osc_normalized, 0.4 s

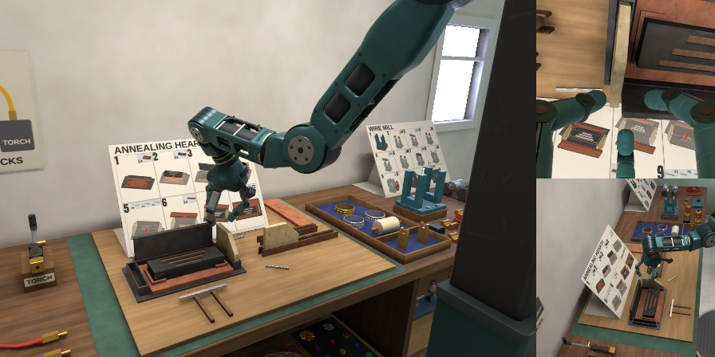R 521 154 933, 24 10 -97, 33 93 18, 45, tips 0 -31 152, 27 15 152, -27 15 152. Base. Camera -322 524 1320, 82 -49 -30, -51 -86 3

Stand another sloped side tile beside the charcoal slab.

[0.198, 0.046, 0.002, 0.275, 0.065, -0.698, 0.40, 0.000, 0.000, 0.000, 0.000, 0.000, 0.000, 0.000, 0.000, 0.000, 0.000, 0.000, 0.000]
